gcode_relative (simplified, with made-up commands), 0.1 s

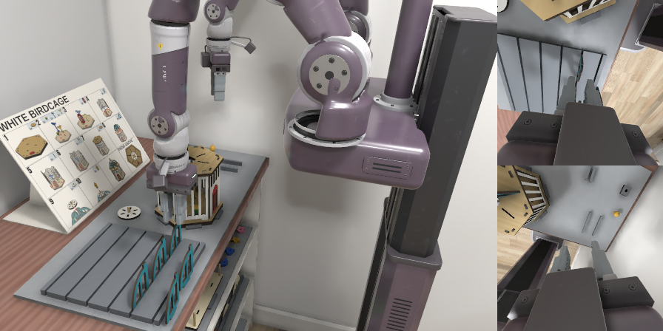R 396 -216 270, 1 0 -100, 50 -87 1, 39. L 360 169 112, -1 0 -100, -100 0 1, 20. Base. Camera 29 847 625, 22 -86 -46, -96 -27 4

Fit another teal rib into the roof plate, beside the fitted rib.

T2 G91 G1 X0.4 Y0.3 Z-2.8
